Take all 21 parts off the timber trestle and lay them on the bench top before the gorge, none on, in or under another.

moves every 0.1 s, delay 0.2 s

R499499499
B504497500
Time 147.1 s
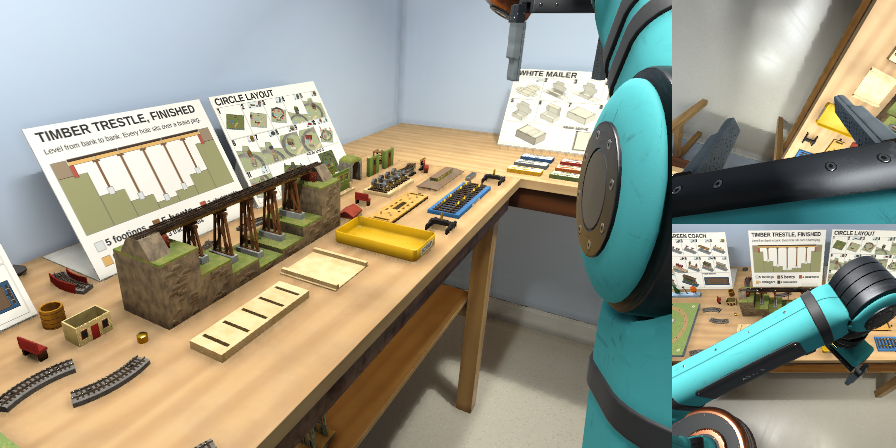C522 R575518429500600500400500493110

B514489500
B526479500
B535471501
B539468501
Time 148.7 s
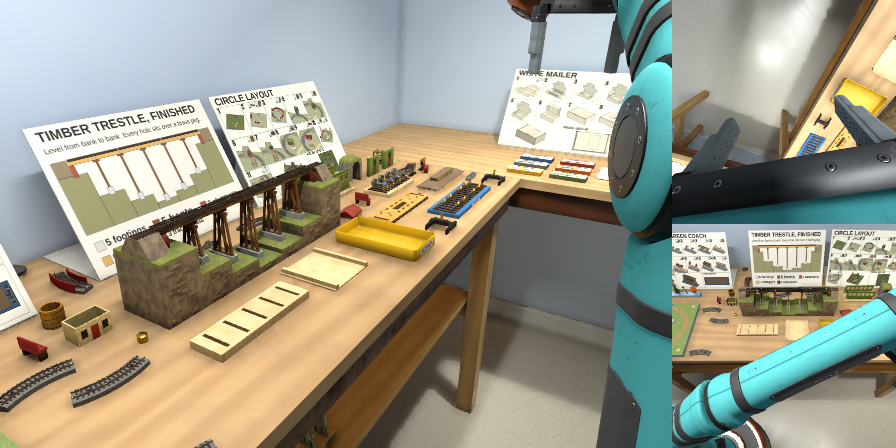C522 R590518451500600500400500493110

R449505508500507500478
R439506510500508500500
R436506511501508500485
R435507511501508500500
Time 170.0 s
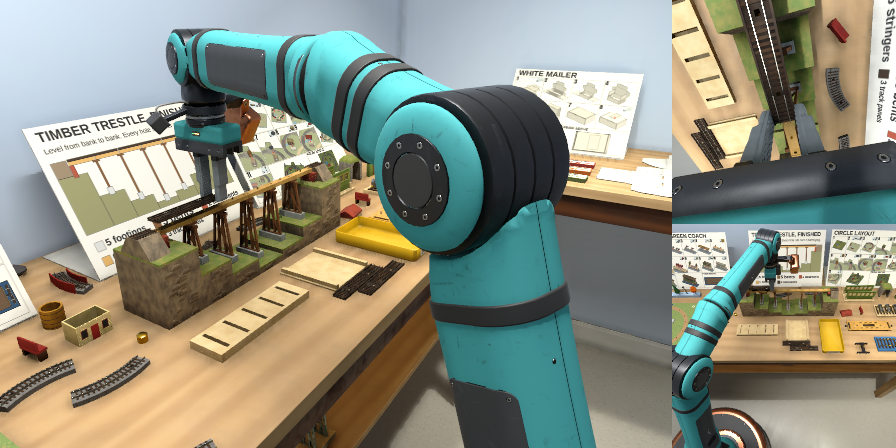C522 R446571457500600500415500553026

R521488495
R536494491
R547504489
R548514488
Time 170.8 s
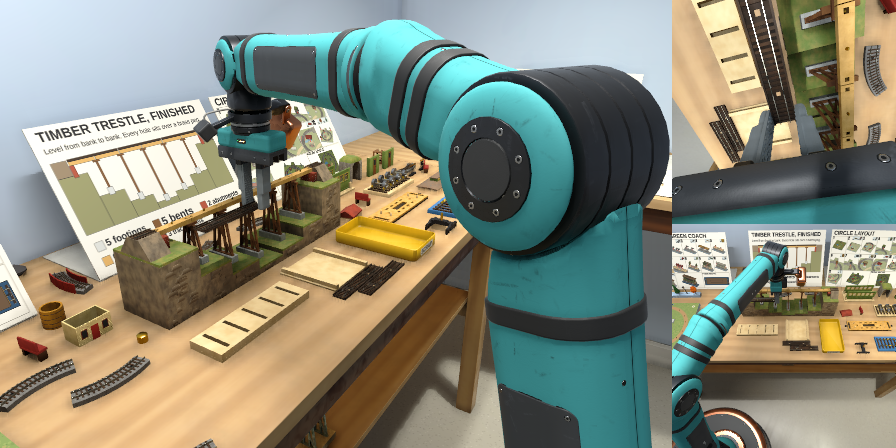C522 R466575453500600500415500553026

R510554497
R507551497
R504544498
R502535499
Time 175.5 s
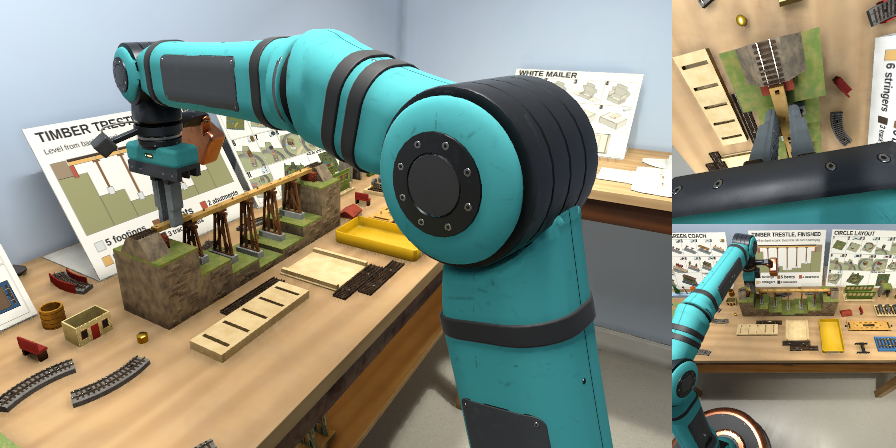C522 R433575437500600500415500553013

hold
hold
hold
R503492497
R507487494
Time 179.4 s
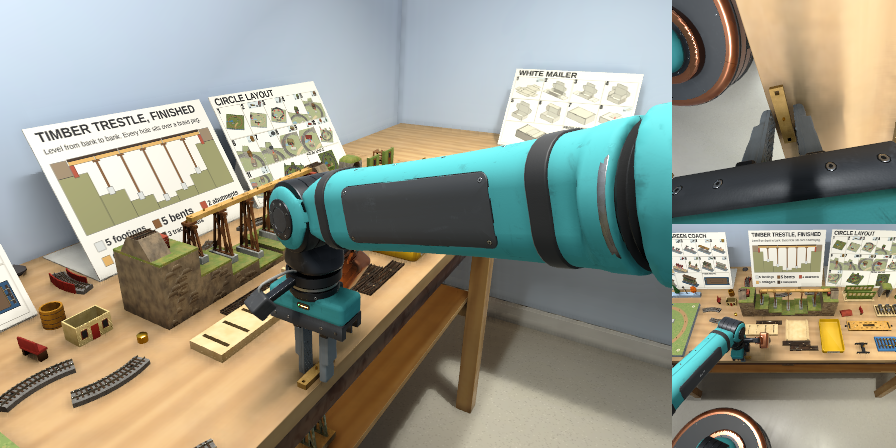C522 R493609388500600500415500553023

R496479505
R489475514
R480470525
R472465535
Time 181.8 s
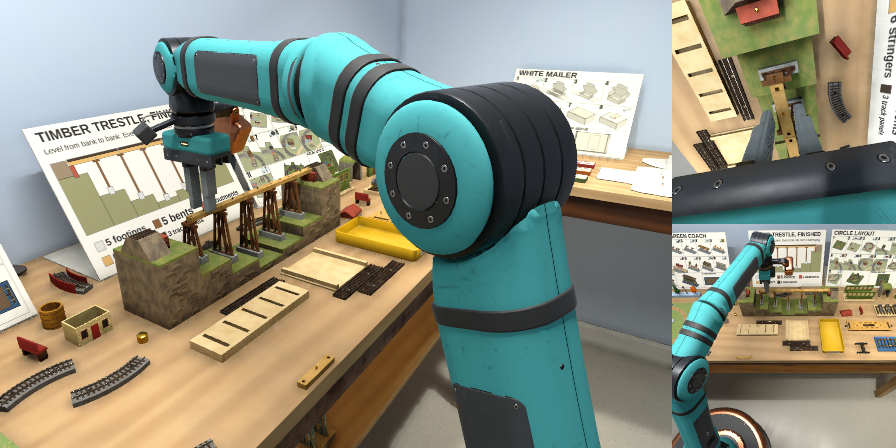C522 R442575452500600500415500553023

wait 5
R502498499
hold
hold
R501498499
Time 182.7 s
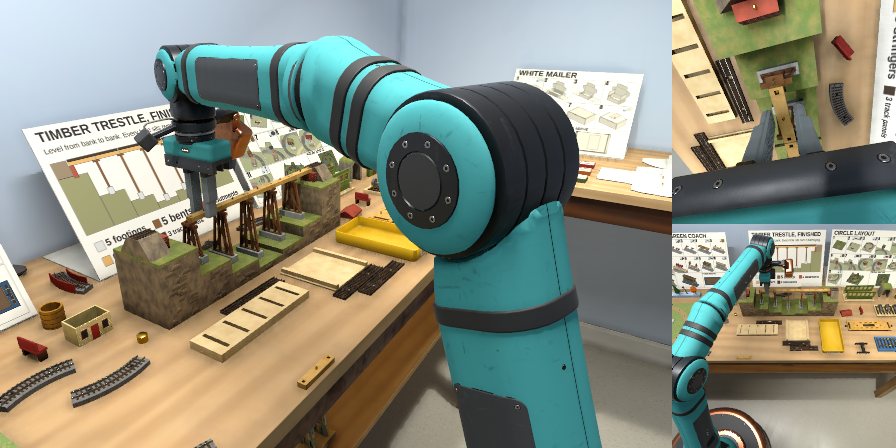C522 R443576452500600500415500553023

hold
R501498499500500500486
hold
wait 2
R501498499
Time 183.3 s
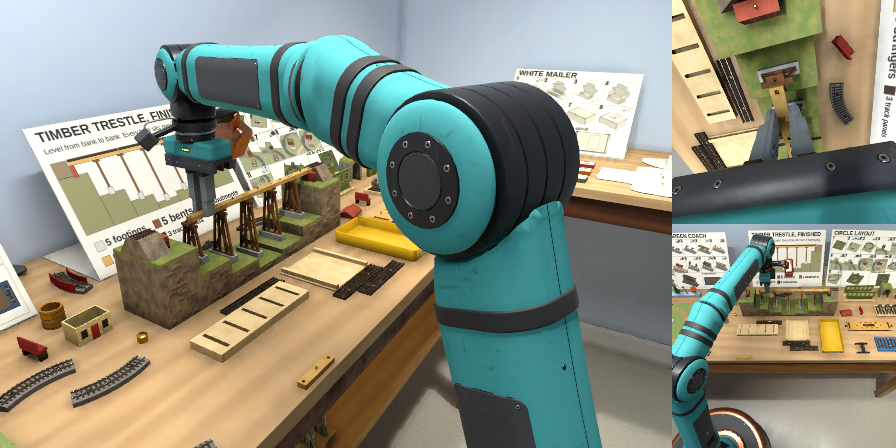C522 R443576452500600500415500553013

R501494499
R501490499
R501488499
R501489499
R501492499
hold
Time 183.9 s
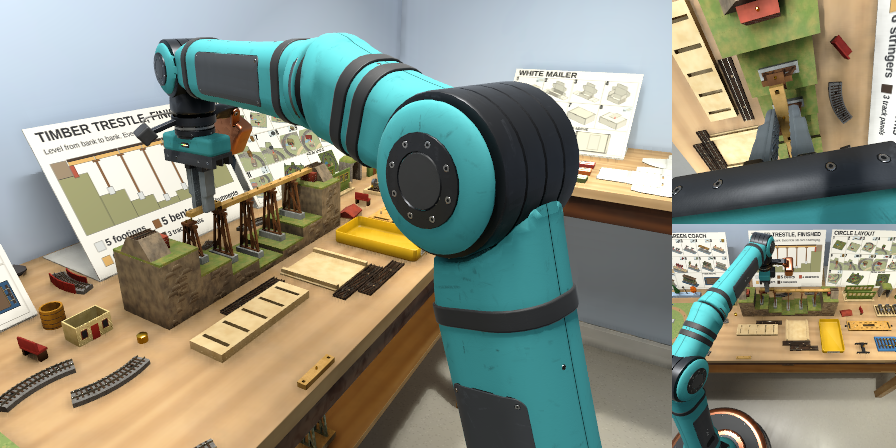C522 R443574452500600500415500553013

hold
hold
R503495497
R507492494
R519495484
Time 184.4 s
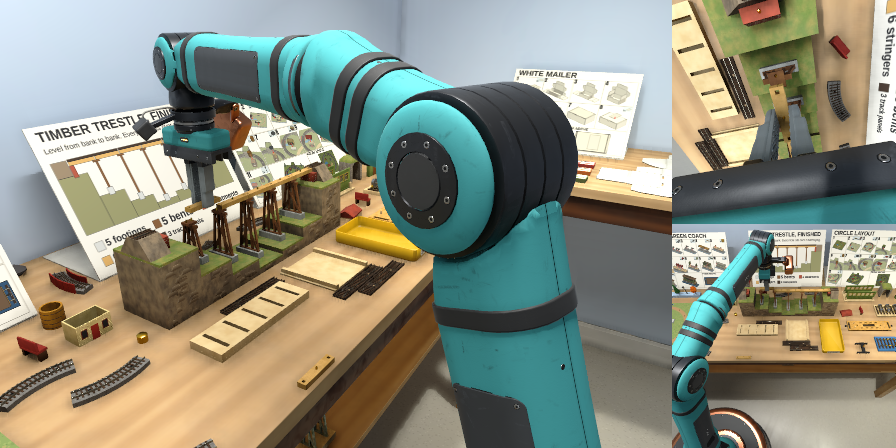C522 R443572452500600500415500553013

R532502474
R542509465
R547513462
R548517461
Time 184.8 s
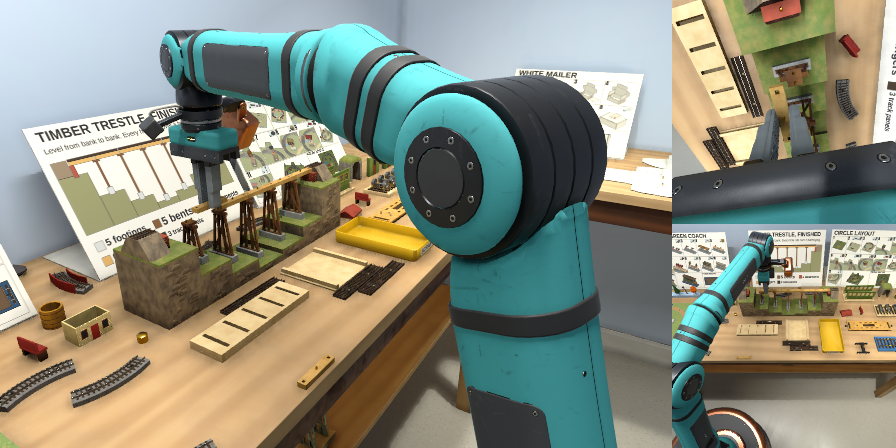C522 R448571447500600500415500553013

R548518461
R548519460
R548520460
R547522461
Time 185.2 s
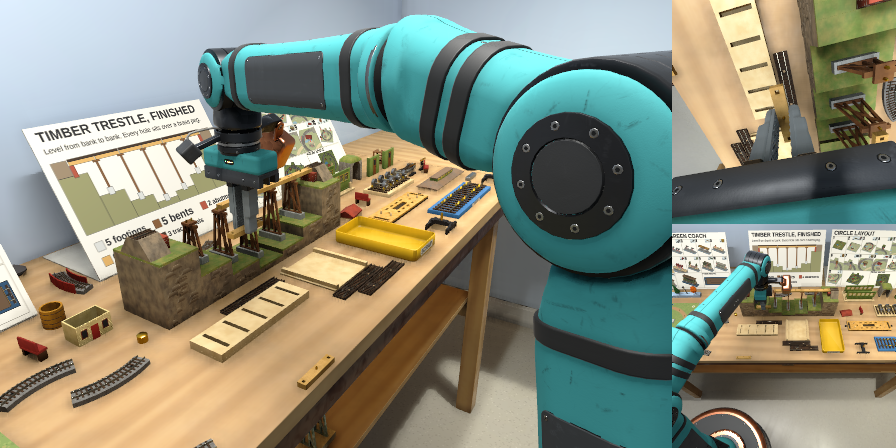C522 R465577433500600500415500553013

R547523461
R546525462
R544528463
R541533466
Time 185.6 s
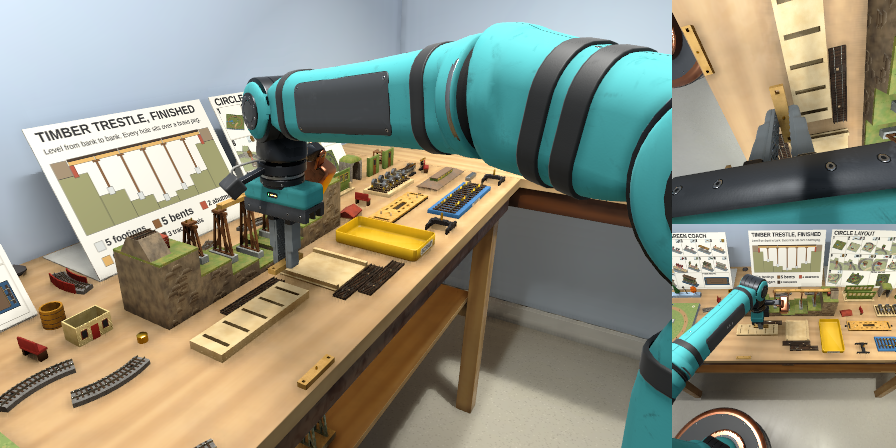C522 R483586420500600500415500553013

R537537470
R528536477
R518533485
R508525492
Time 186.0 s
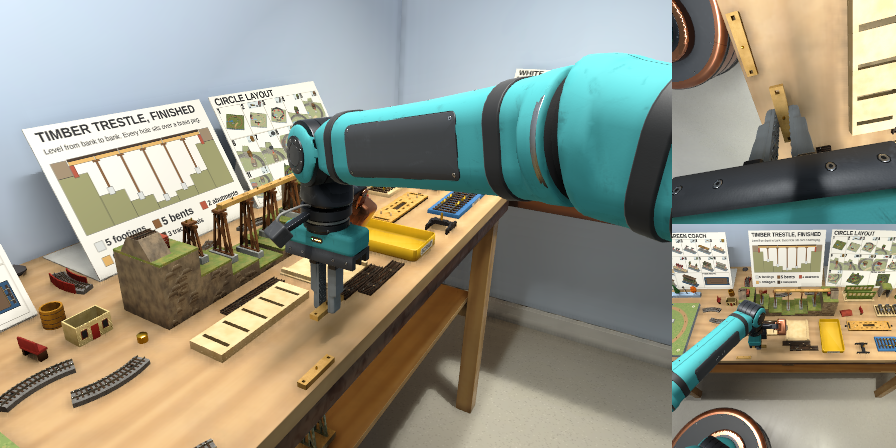C522 R496596408500600500415500553013

R503516496
R501507499
hold
hold
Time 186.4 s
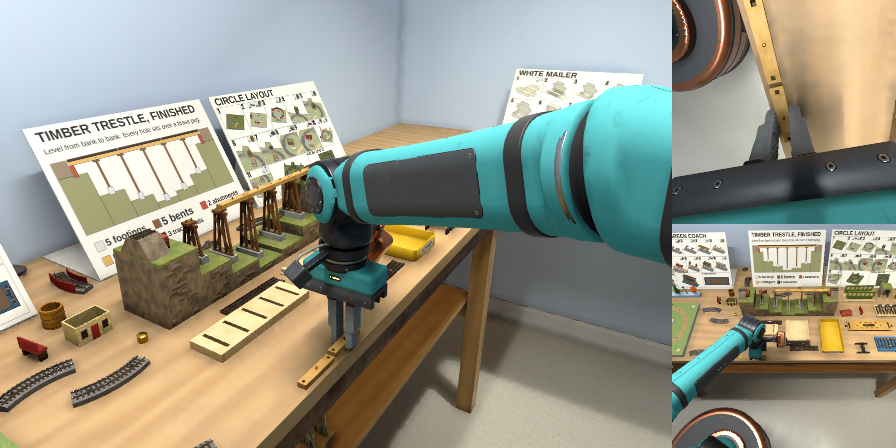C522 R503608403500600500415500553013

R501500499500500500514
R501500499500500500510
hold
hold
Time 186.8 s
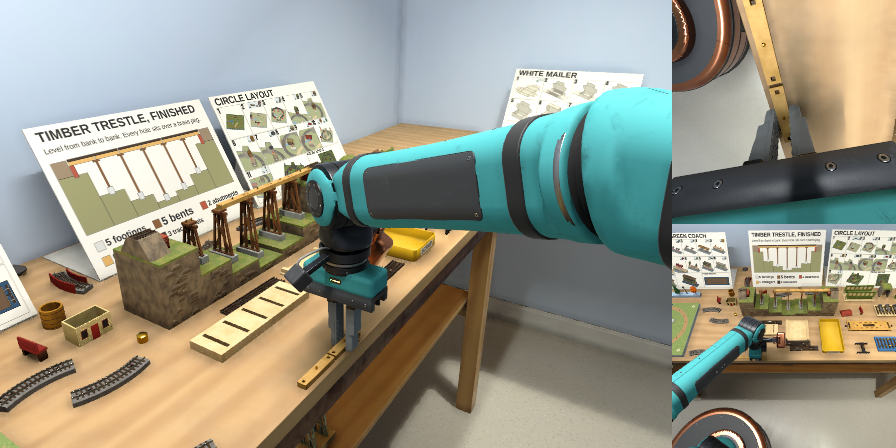C522 R503609403500600500415500553023

R500497499
R500491499
R499485500
R497480503
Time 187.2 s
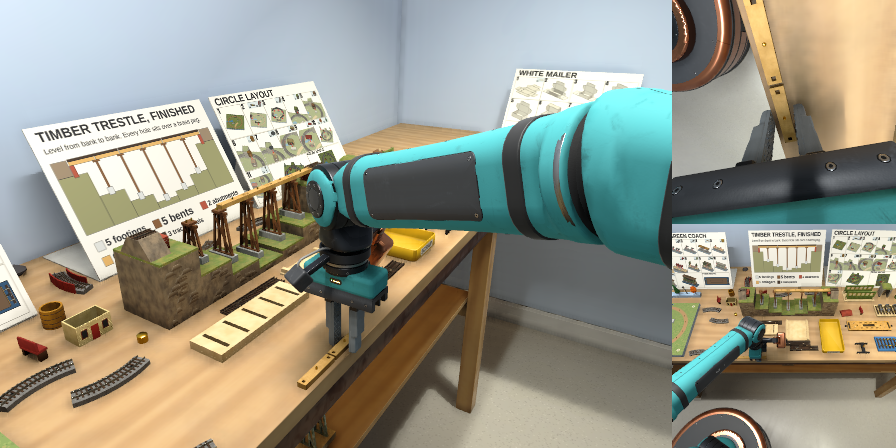C522 R503609403500600500415500553023

R493477509
R484472520
R476467531
R470464538
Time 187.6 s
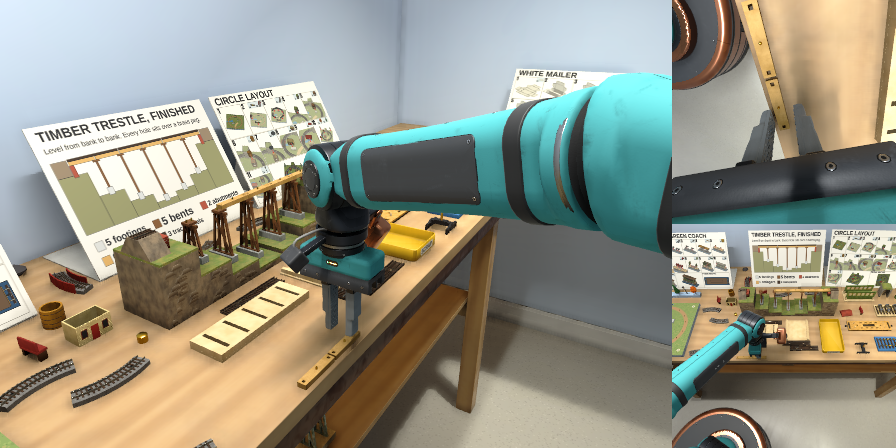C522 R501602405500600500415500553023

R467463541
R466463542
R466463543
R467464543
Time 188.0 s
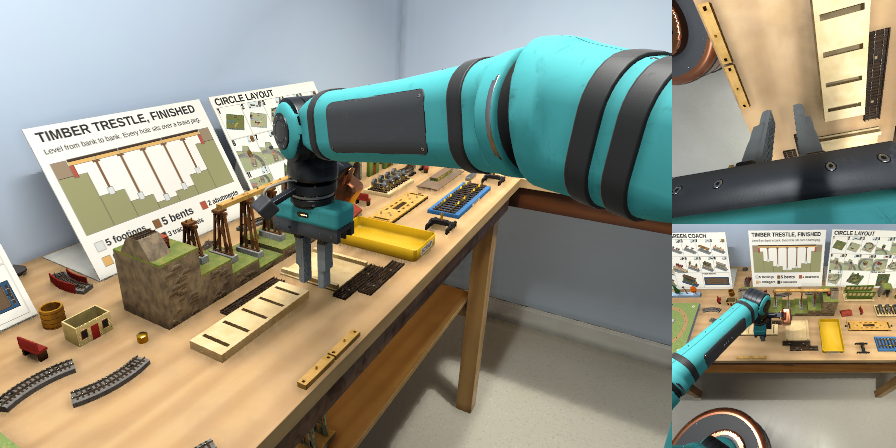C522 R490589419500600500415500553023

R467464542
R466465543
R465465543
R465467545
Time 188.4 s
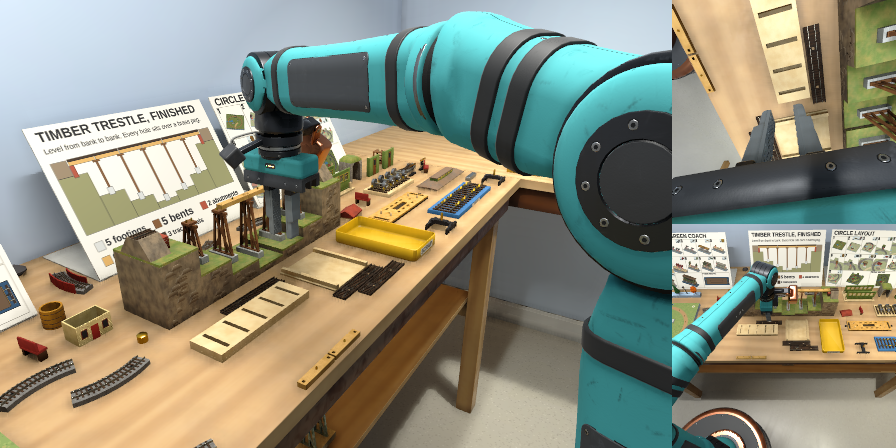C522 R477576435500600500415500553023

R465470545
R464475547
R464483546
R469499540
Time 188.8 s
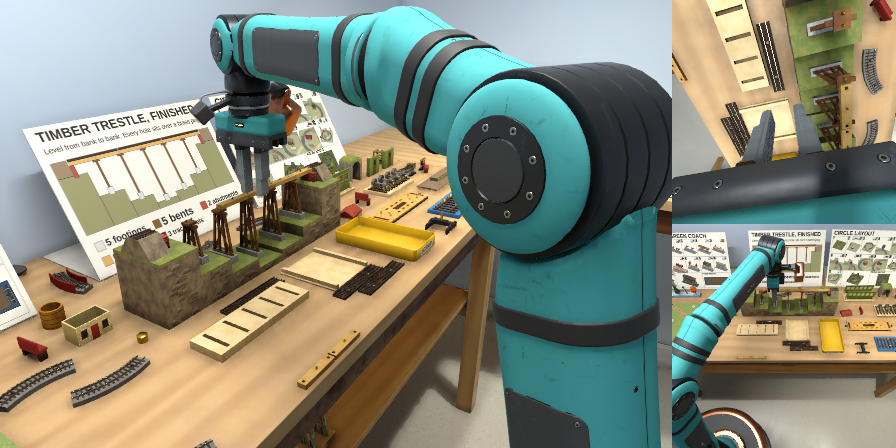C522 R465566450500600500415500553023

R477515530
R487528516
R495533506
R500528500
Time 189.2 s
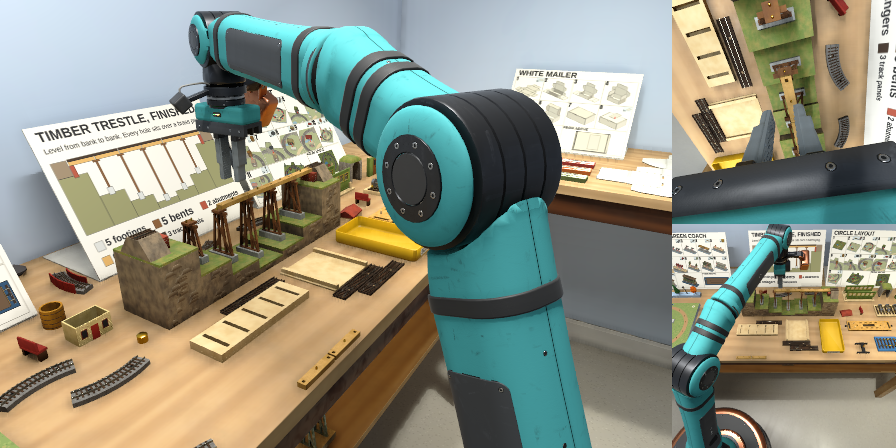C522 R453566466500600500415501553023

R501518499
R501508499
hold
hold
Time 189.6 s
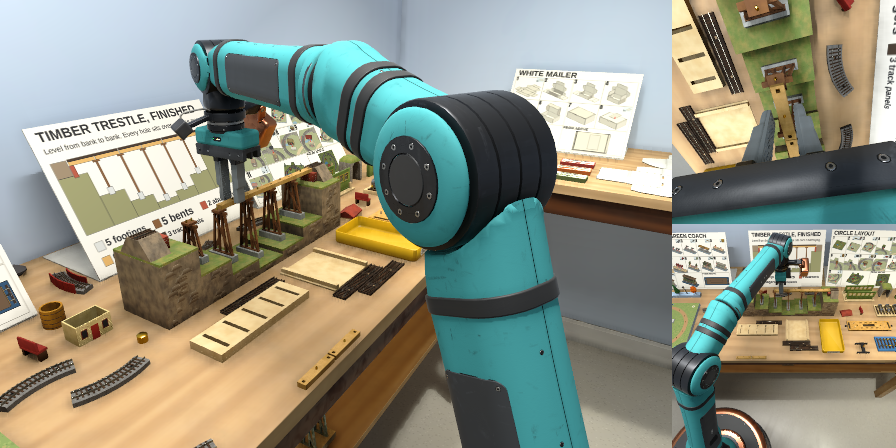C522 R452575466500600500415500553023

hold
R501498500501500500486
hold
hold
hold
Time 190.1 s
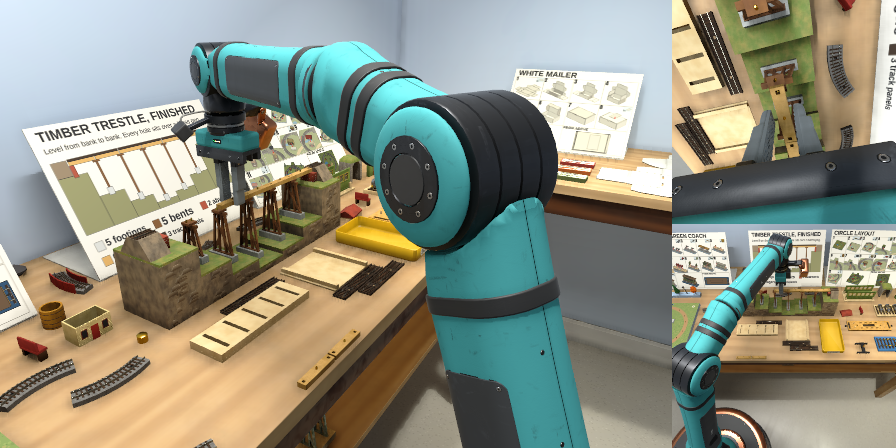C522 R452576466500600500415500553016

R501496499
R501492499500500500496
R501489499500500500504
R501488499
R501491499
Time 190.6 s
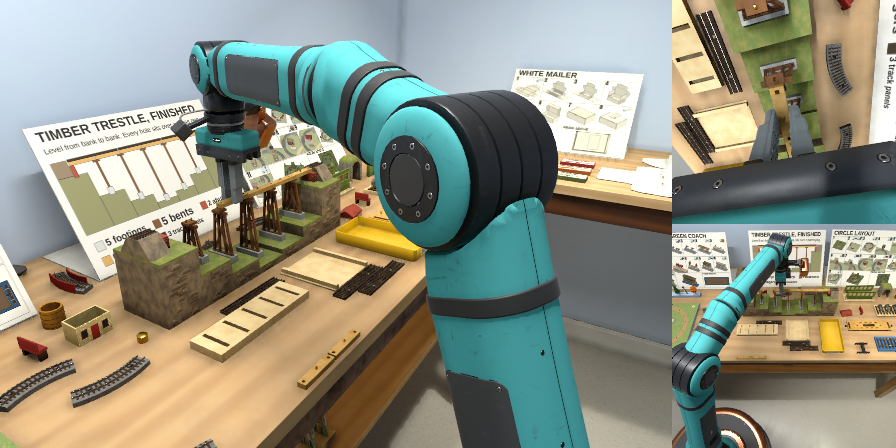C522 R452575467500600501415500553013

R501494499
hold
hold
hold
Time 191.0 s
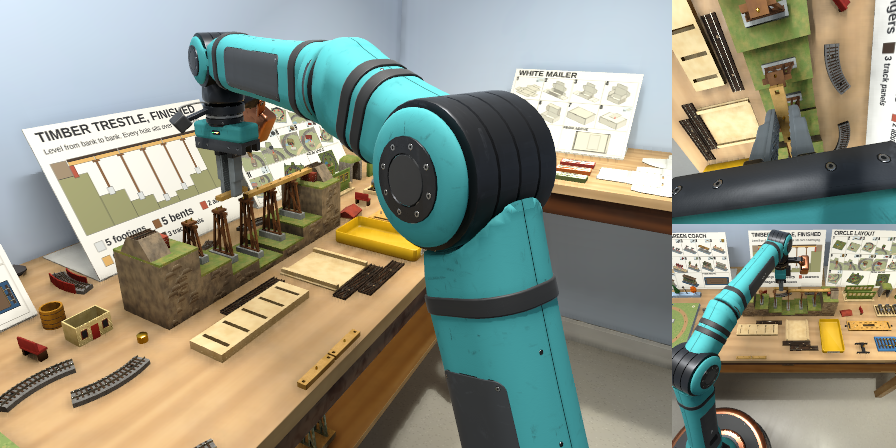C522 R452572467500600500415500553013

hold
R503494497
R507492493
R519495484
R532502474
R542509466
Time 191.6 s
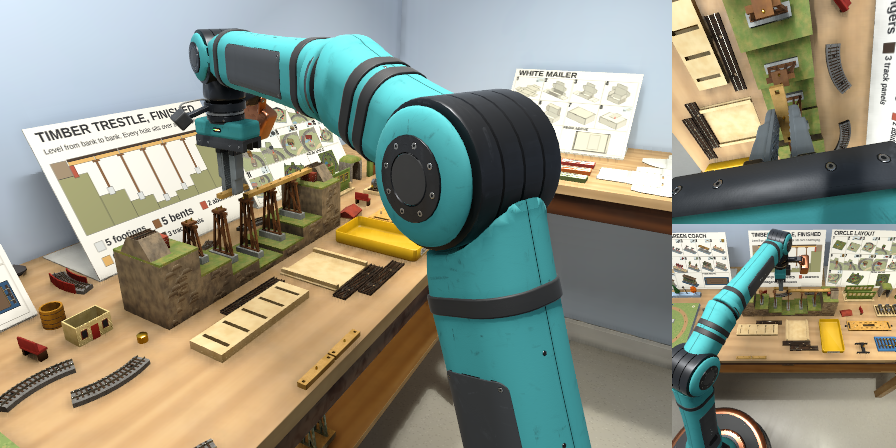C522 R453571465500600500415500553013

R547513462
R548517461
R548519461
R548519461
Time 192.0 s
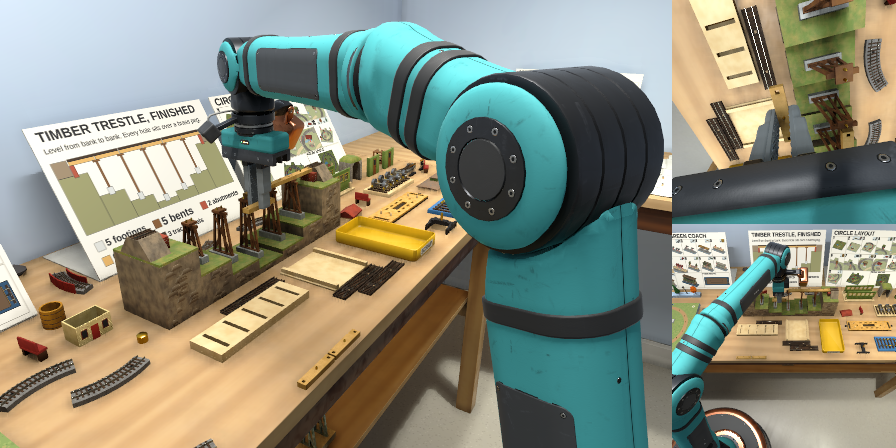C522 R468575454500600500415500553013

R549520461
R548521461
R547523461
R546525462500500500500
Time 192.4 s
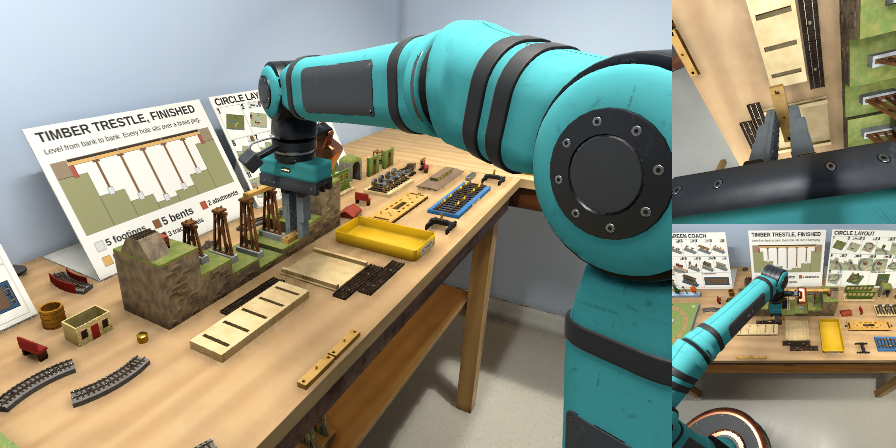C522 R486582440500600501415500553013

R545528464
R542533466
R537536470
R527536477
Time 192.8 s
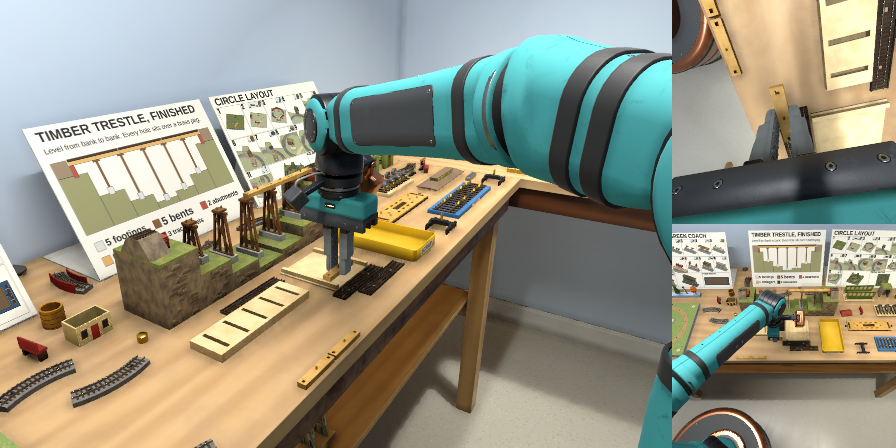C522 R502593426499600500415499553013

R518533485
R508525492
R504517497
R501507499
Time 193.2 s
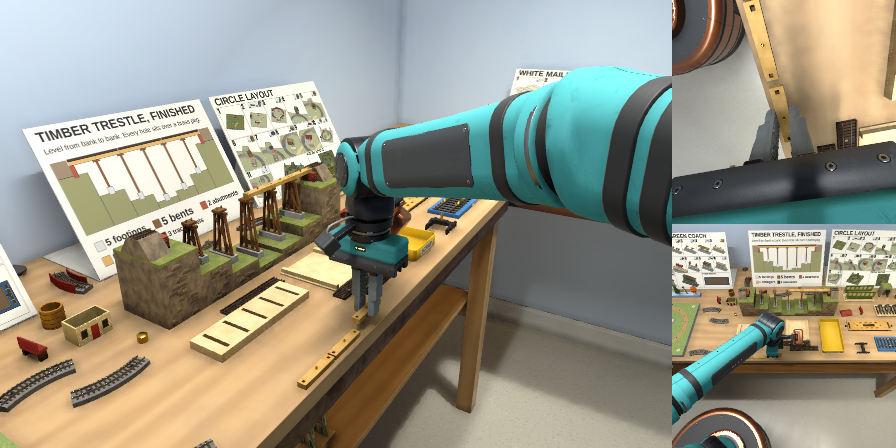C522 R512606419500600500415500553013

hold
hold
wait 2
R500500499500500500514
R500500499500500500510
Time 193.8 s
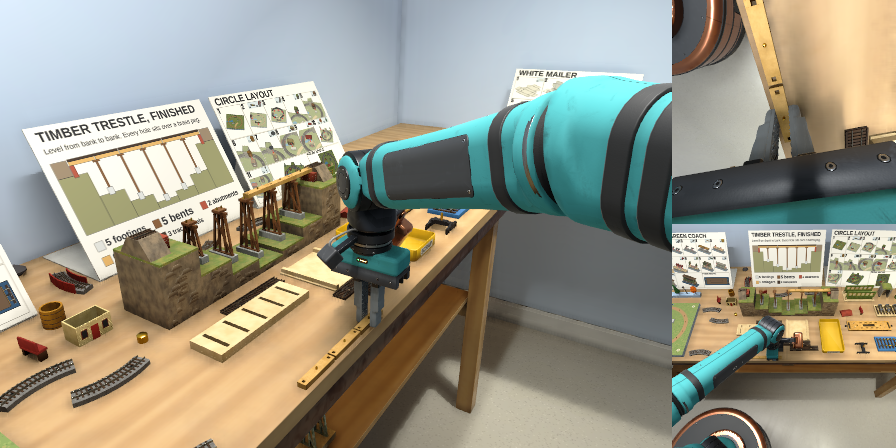C522 R512609419500600500415500553013

hold
hold
R501495499
R501488499
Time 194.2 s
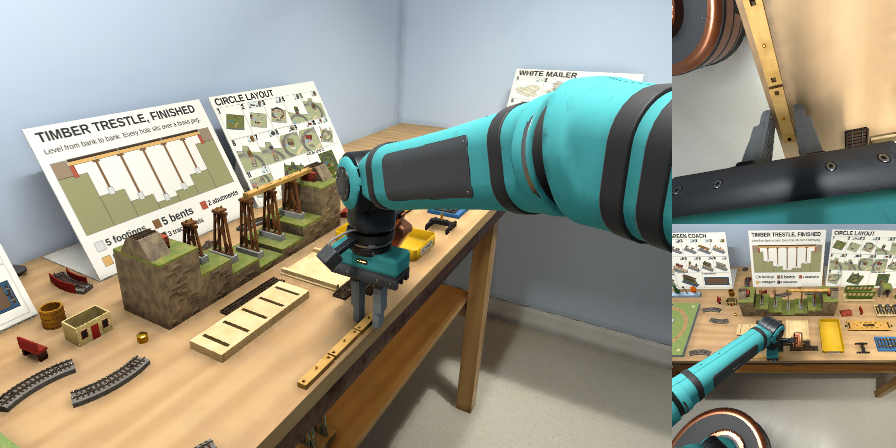C522 R512609419500600500415500553023

R499482501
R495478505
R488475514
R480469525
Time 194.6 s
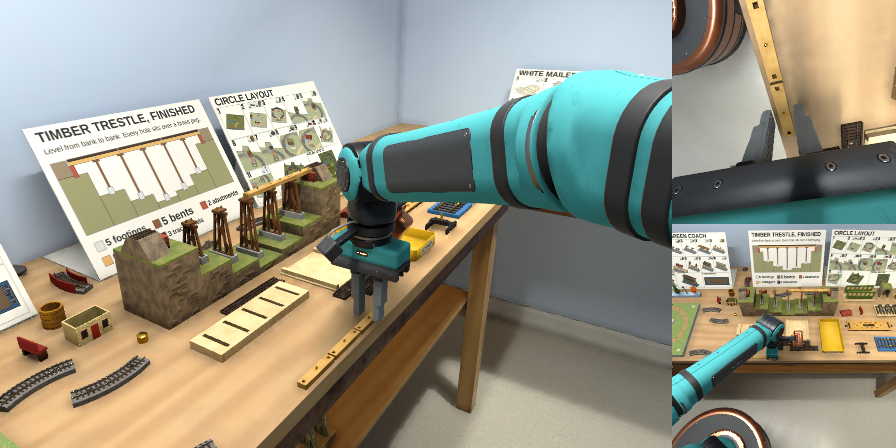C522 R512605419500600500415500553023

R472465535
R468463540
R467463542
R466463542
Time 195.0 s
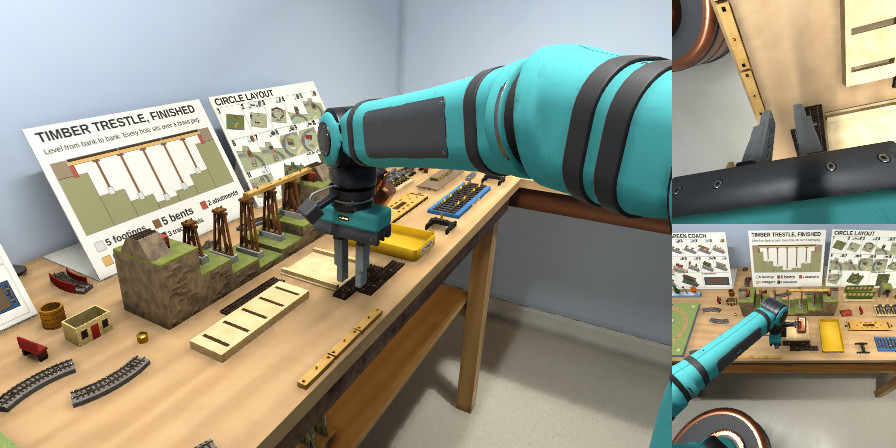C522 R506596427500600500415500553023

R466463542
R466464542
R466464543
R465465543
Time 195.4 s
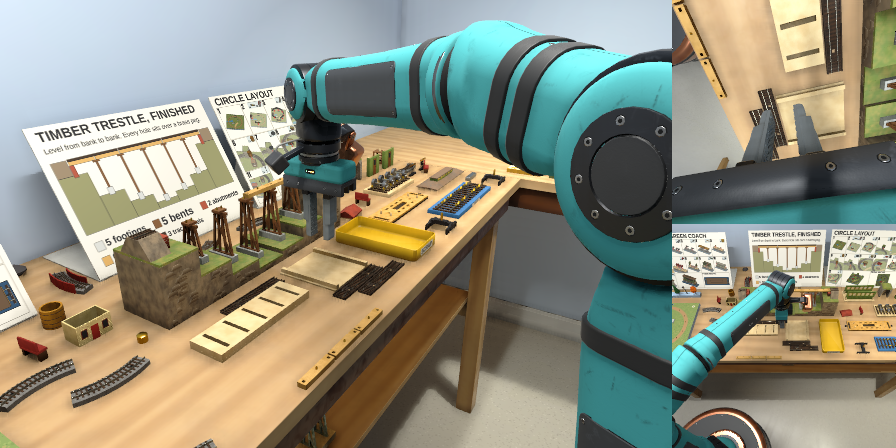C522 R491581444500600500415500553023

R465467544
R465469545
R464472546
R463477547
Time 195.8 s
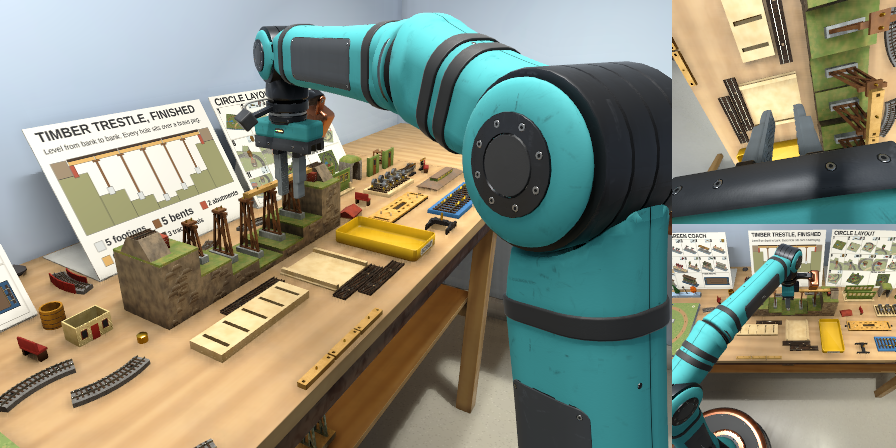C522 R478568460500600500415500553023

R466490542
R472507535
R482522523
R492532512
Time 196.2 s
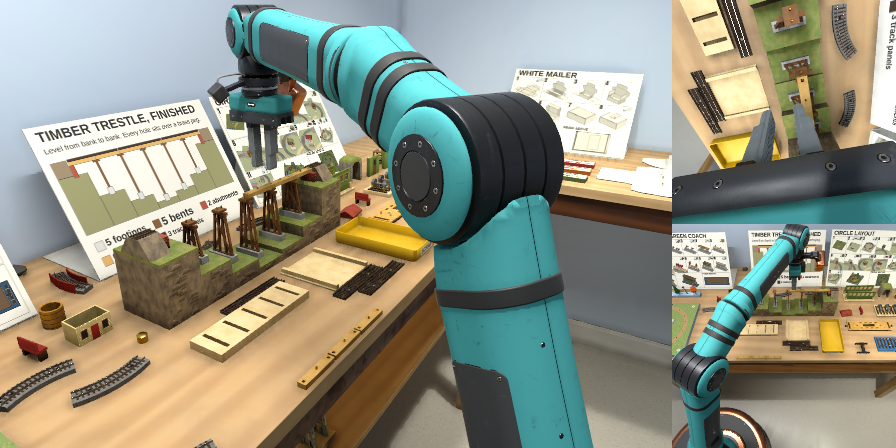C522 R465562477500600500415500553023

R498532503
R501523499
R501513499
hold
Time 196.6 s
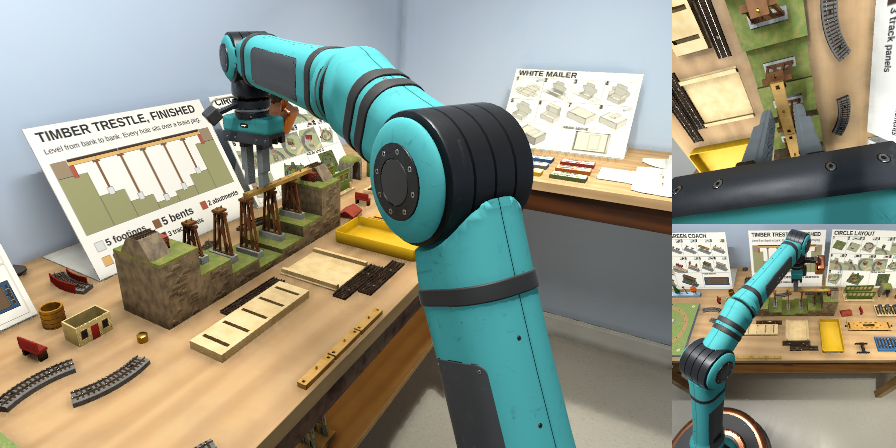C522 R461573481500600500415500553023

hold
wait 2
R501498499500500500486
hold
hold
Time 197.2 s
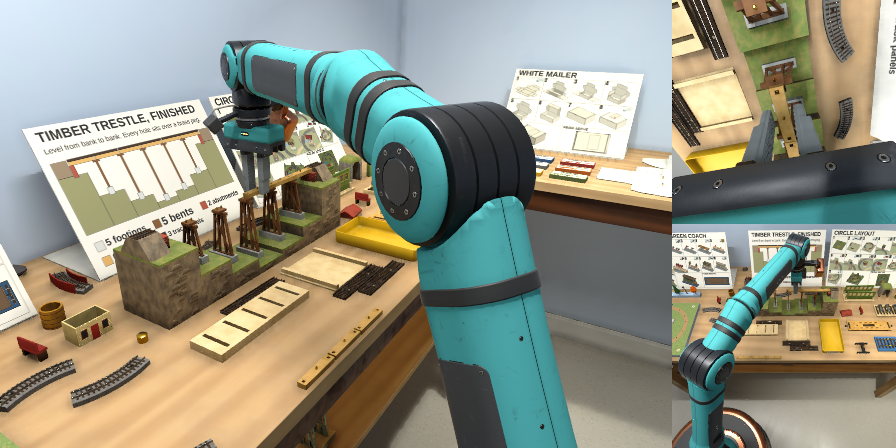C522 R461576481500600500415500553023

hold
R501496499
R501492499
R501489499
R501488499
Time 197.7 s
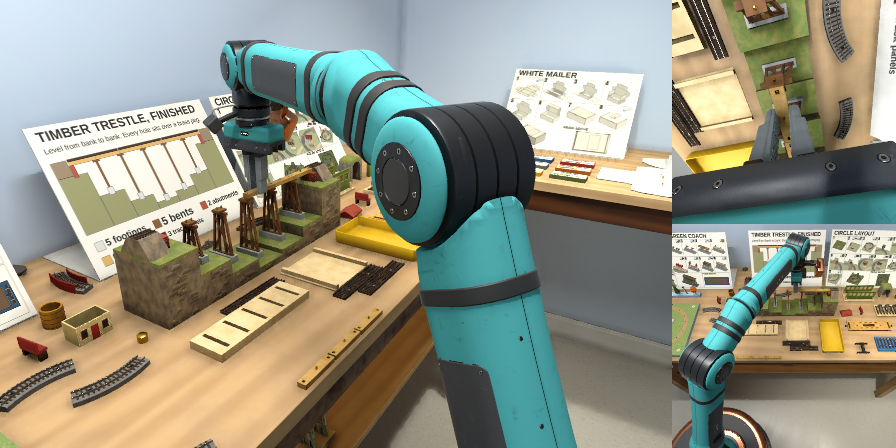C522 R461576481500600500415500553013

R501490499
hold
hold
hold
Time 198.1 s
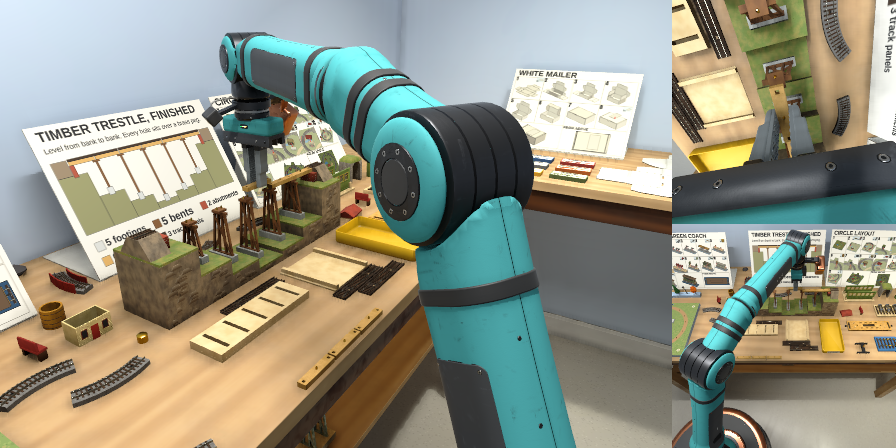C522 R461573481500600500415500553013

R504495497
R508492493
R520495484
R532502475
R542509467
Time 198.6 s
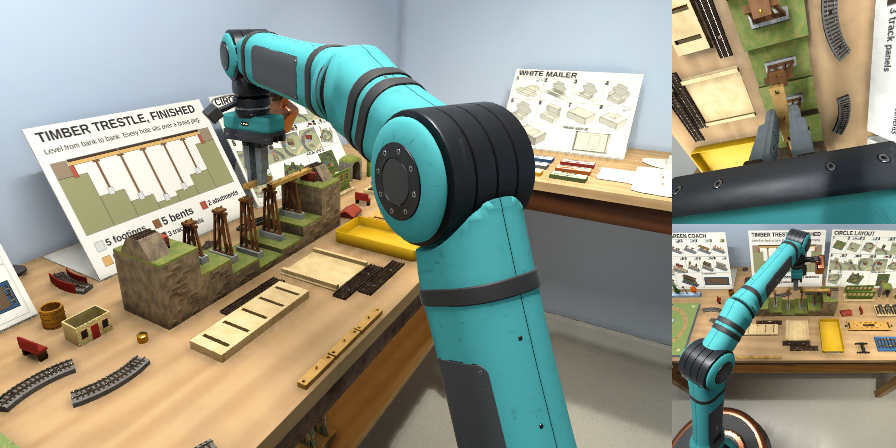C522 R462571481500600500415500553013

R546513462
R548517461
R549519461
R549519461
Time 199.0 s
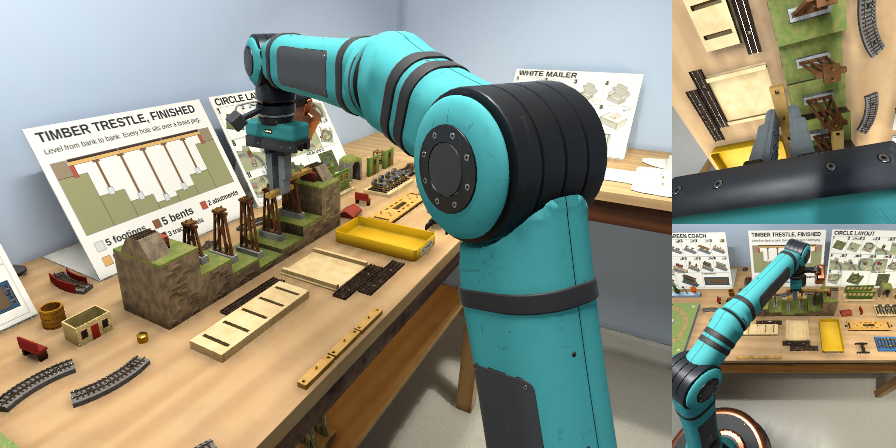C522 R475574470500600500415500553013

R549520461
R548521461
R547523462
R546525463
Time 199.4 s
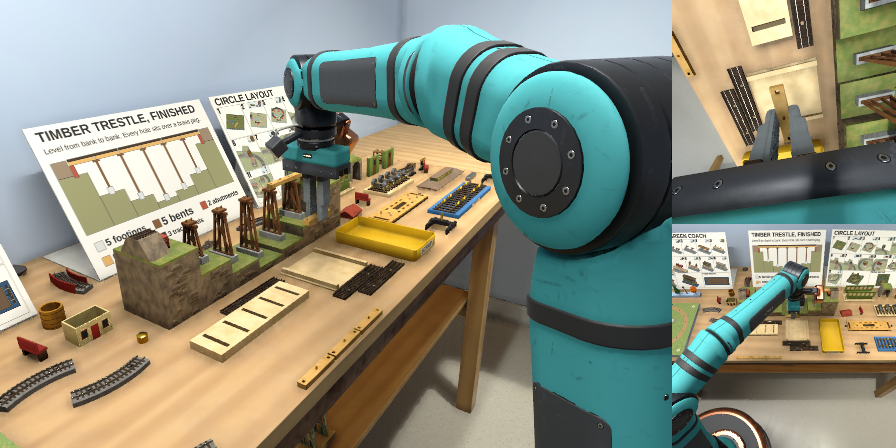C522 R493581456500600500415500553013

R545528464
R542533466
R537536470
R528536478
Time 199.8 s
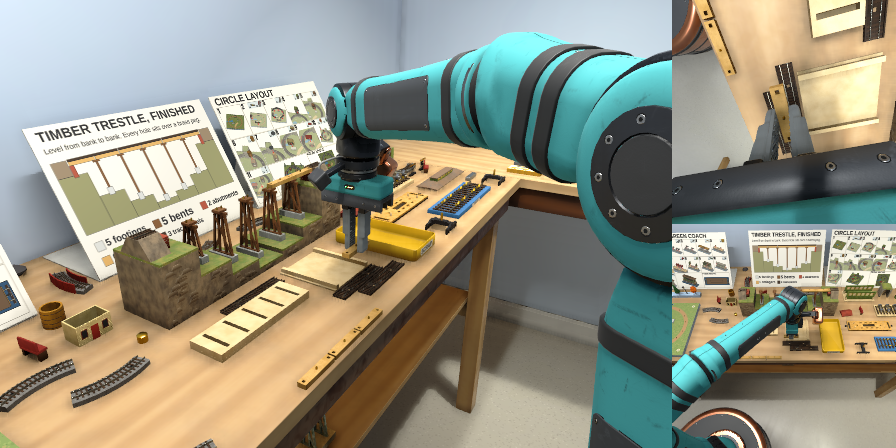C522 R510591443500600500415500553013

R518533485
R509525492
R503516496
R500507499
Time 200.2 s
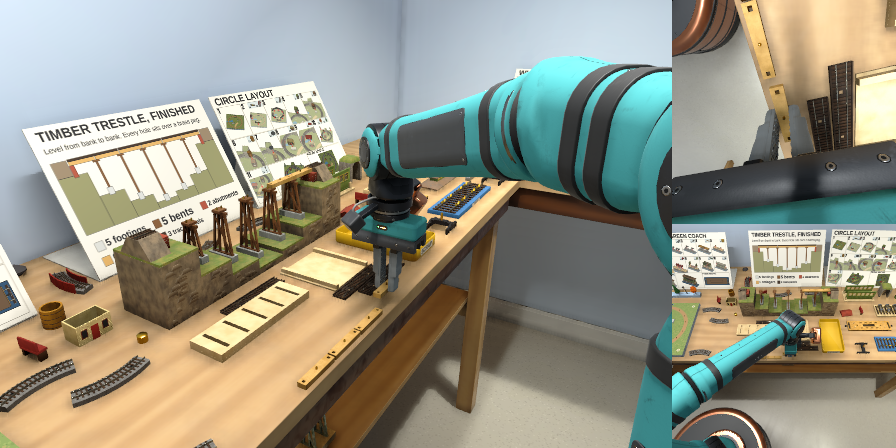C522 R521605435500600500415500553013

R500502500
hold
hold
R500500499500500500515
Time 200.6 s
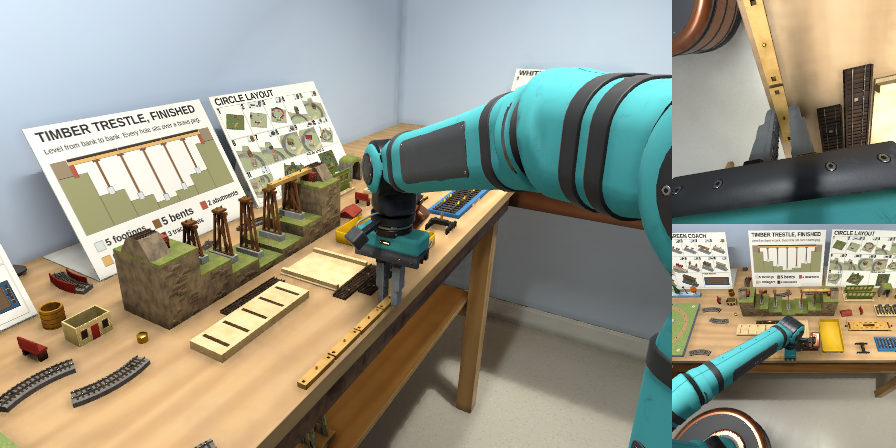C522 R522609434500600500415500553013

R500500499500500500510
hold
hold
R501494499
R501488499
